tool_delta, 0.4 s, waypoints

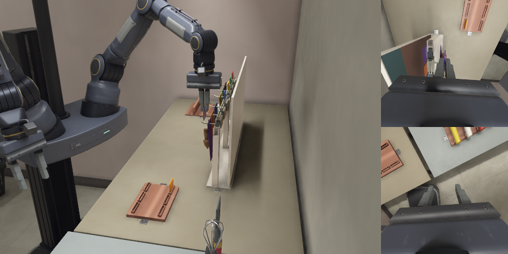R -417 495 793, 21 97 -14, -55 0 -83, 54. L 47 417 1128, 2 100 -2, -98 2 22, 4. Base. Camera 717, 0 40 92, 100 0 0

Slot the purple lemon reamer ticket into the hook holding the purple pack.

R500500500 L459459485501500499501 B500500500
